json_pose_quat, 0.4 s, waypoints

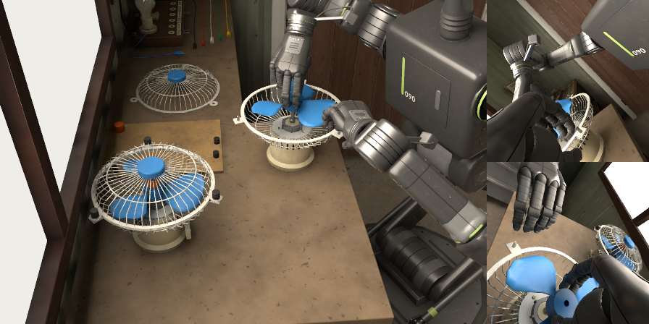R 386 -120 997, 2 0 -100, 77 64 1, 34, tips 16 20 125, 25 68 126, 7 71 125, -10 43 56, -22 42 51. L 365 40 987, -9 -50 -86, 35 79 -50, 25, tips 15 -27 125, 21 -67 125, 5 -66 126, -12 -68 121, -27 -69 109. Base. Camera 997 760 1698, -37 -67 -64, -87 48 -1
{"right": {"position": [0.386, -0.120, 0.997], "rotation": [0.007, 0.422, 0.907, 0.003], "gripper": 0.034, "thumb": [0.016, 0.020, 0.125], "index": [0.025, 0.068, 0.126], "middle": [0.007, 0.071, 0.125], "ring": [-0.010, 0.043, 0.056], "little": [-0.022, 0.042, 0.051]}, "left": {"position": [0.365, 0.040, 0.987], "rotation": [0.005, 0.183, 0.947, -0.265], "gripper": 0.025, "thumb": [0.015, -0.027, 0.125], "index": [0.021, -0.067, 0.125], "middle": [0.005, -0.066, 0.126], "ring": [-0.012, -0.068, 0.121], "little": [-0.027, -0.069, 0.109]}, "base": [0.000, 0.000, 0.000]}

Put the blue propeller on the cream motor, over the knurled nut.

{"right": {"position": [0.386, -0.120, 0.987], "rotation": [0.007, 0.422, 0.906, 0.004], "gripper": 0.020, "thumb": [0.018, 0.039, 0.120], "index": [0.023, 0.059, 0.124], "middle": [0.006, 0.062, 0.123], "little": [-0.021, 0.041, 0.051]}, "left": {"gripper": 0.026, "thumb": [0.015, -0.026, 0.124], "index": [0.021, -0.067, 0.126], "ring": [-0.013, -0.067, 0.121], "little": [-0.028, -0.069, 0.109]}, "base": [0.000, 0.000, 0.001]}
